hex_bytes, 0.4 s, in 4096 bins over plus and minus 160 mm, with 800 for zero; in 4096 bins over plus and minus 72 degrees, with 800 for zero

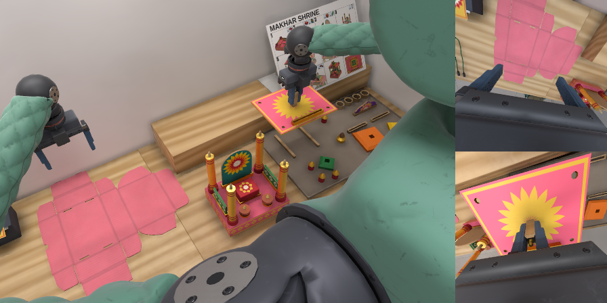R 186 778 929, 0 100 0, 87 0 49, 15. L -453 725 662, 0 100 0, 83 0 56, 110. Base. Camera 1043, -3 74 67, 100 4 0

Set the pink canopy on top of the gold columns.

64E41D63580280280FFFB8007FA802800800800000800800800
